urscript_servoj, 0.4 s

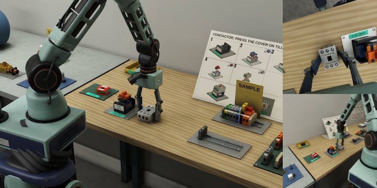R joints 44 34 21 119 -23 31 1, 404 -192 806, 0 0 -100, 13 99 0, 74. Torso joints 318. Base. Camera -1058 -928 1713, 79 42 -45, 46 -89 -2
servoj([0.7750, 0.6003, 0.3591, 2.0744, -0.4070, 0.5335, 0.0138])
rq_move(119)
set_torso([0.318])
set_base([0.000, 0.000, 0.0000])

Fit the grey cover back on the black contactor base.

rq_move(169)
